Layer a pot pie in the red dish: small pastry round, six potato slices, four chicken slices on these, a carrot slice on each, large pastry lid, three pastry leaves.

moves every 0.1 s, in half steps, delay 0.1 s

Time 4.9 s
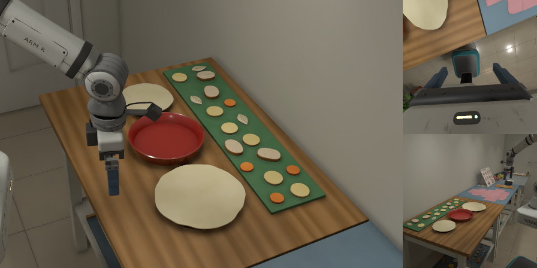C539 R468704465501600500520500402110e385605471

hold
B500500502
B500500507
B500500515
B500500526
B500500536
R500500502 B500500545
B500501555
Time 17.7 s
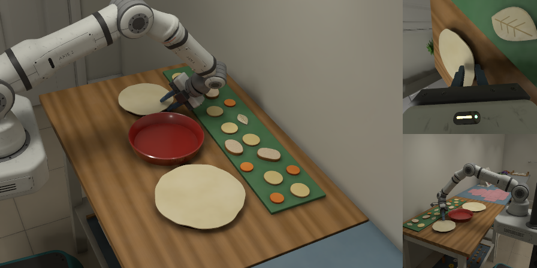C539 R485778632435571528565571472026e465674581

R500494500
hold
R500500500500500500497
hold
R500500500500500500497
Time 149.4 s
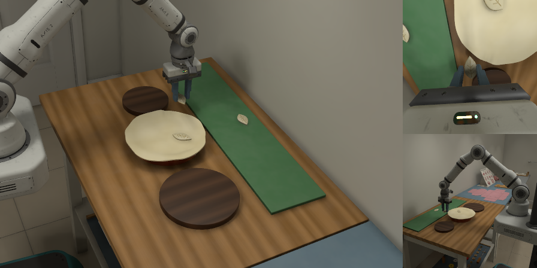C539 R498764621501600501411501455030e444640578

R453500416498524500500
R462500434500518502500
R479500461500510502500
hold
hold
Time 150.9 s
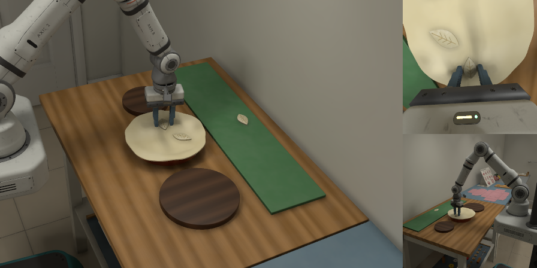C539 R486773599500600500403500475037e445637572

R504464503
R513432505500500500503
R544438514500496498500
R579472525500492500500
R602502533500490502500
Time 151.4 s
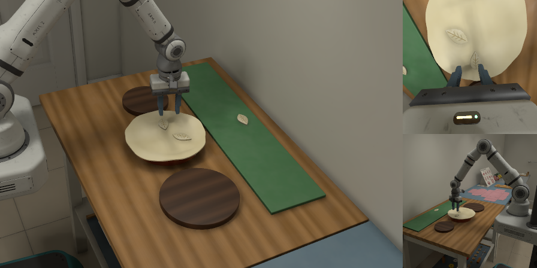C539 R492763601501600500404501473040e442633569

R605512536500490500500
R603516536500490498500
R604518534500492498500
R606518534500492500500
R606516534500490500500
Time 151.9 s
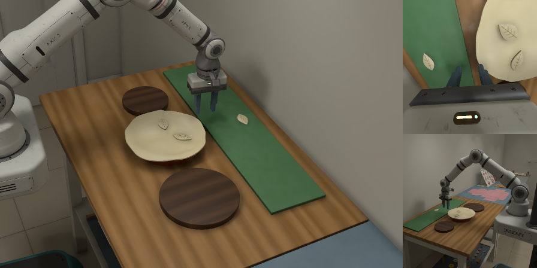C539 R520766610500600500406500465040e455649573

R605518536500490498500
R603518536500490498500
R590516529500492498500
R569512523500494498500
R538506513
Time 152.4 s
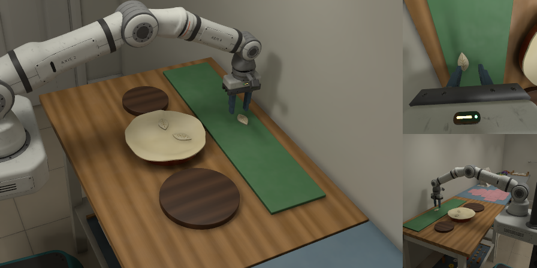C539 R546770618499600500410499457040e468678577

hold
R502496500
hold
R500502500
R500518500
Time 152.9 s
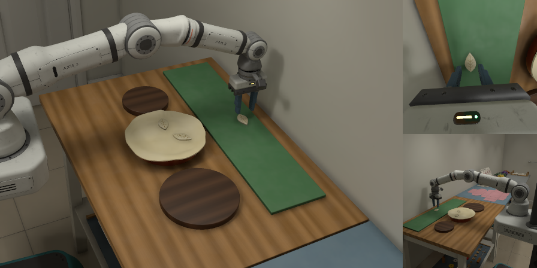C539 R549771619500600500410500456040e470687578

R498534500500502500500
R498544498
R500540498500502500500
R500524498500502500500
R500508500
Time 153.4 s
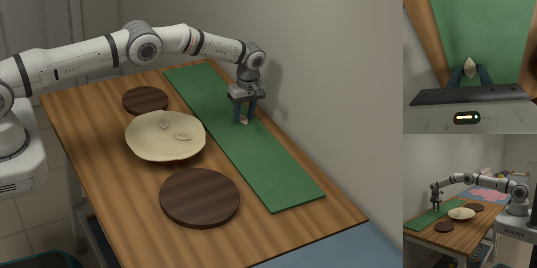C539 R549779619500600500409500457040e471692578

hold
R498500500500500500490
hold
hold
R500500500
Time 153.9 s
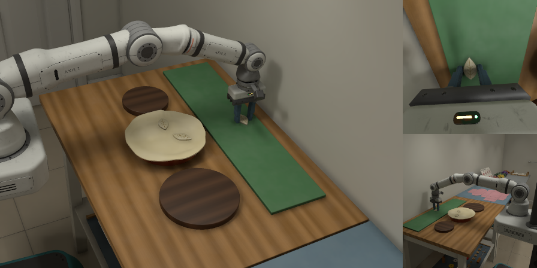C539 R549780619500600500409500458031e471693578

R500500500500500500497
hold
hold
R500468500
R498436500500498500500
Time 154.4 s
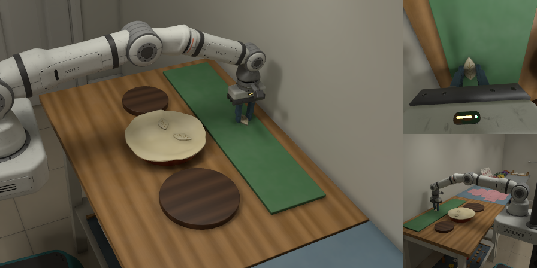C539 R549780619500600500409500458028e471693578

R487418493500490500500
R472428485500480500500
R464452477500470500500
R456480472500464500500
R453496471500462502500
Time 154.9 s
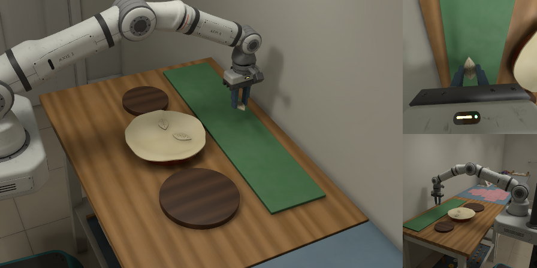C539 R544764616501600500416500446028e467673576

R450498472500460502500
R451498470500460500500
R453500471500462500500
R453500471500462502500
R452500473500462502500
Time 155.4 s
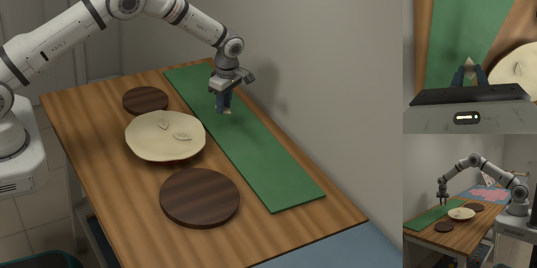C539 R530764608501600500443500418028e461657572

R453500471500462500500
R453498471500462500500
R453498471500462502500
R452500473500462502500
R452500473500462500500
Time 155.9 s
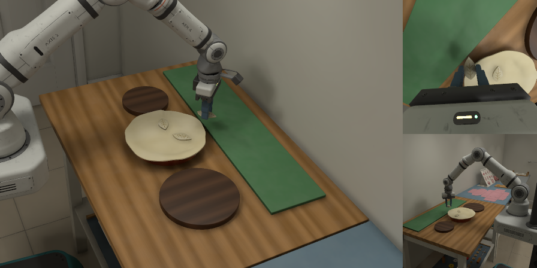C539 R517764600500600500475500403028e455646569

R453500471500462500500
R453500471500462502500
R453500471500462502500
R452498473500462500500
R451498470500460500500
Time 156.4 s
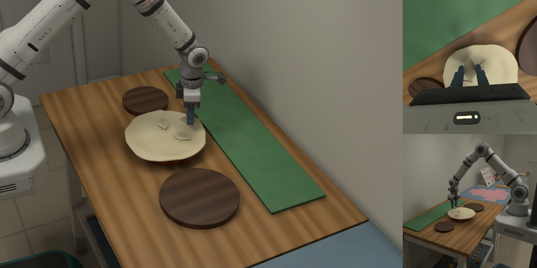C539 R505764593500600500511500401028e450638565

R451500470500460502500
R453500471500462502500
R452500473500462500500
R452500473500462500500
R452500473500462500500
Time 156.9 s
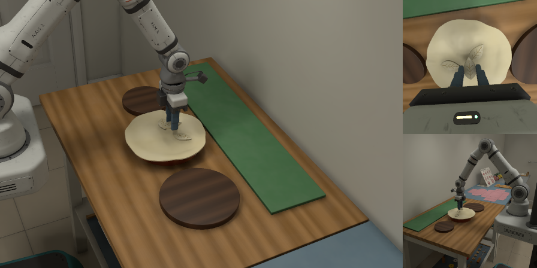C539 R492764585500600500545500411028e444631562

R455500471500462500500
R458498474500466500500
R463500479500472502500
R478500488500484502500
hold
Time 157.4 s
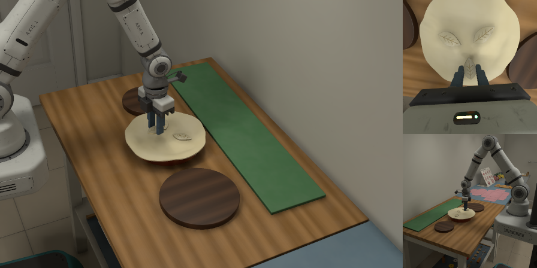C539 R481764579500600500570500428028e439626559

hold
hold
R500524500
R500546500
R502548500
R500532500500500500509
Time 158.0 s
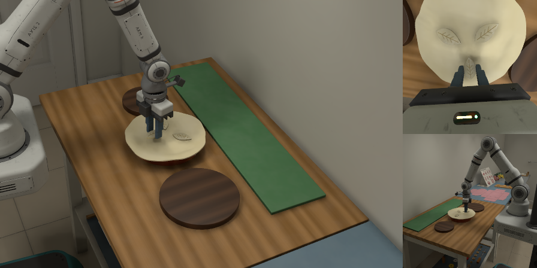C539 R480769579500600500570500429028e442629560

R498514500
hold
hold
hold
hold
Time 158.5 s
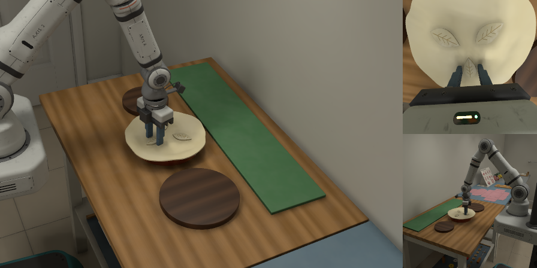C539 R481773579500600500570500429037e445632562

R500468500
R500434500500500500540
R500410502500500498540
R501406504500500500540
R504404509500500500540
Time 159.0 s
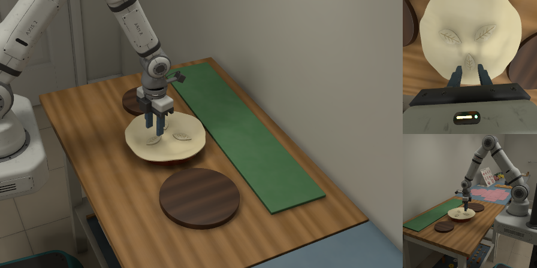C539 R480764579500600500570500429038e437624558

R504406509500500500540
R502418509498500500540
R503438507498500502540
R503466505500500502532
hold
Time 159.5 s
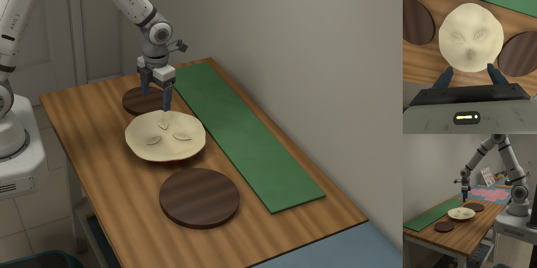C539 R481741581501600500570499429083e423615552

hold
hold
hold
hold
hold
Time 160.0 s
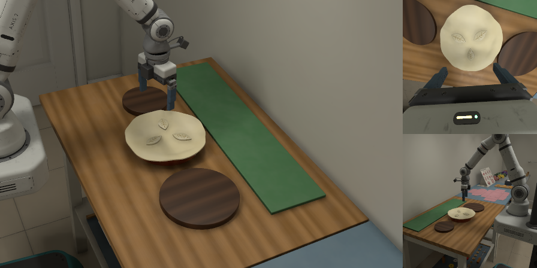C539 R481738581500600500570500429110e423615552

hold
hold
hold
hold
hold
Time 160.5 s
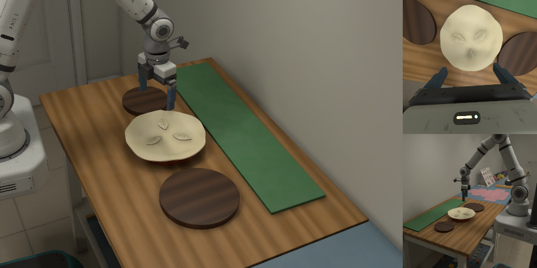C539 R481738581500600500570500429110e423615552

done
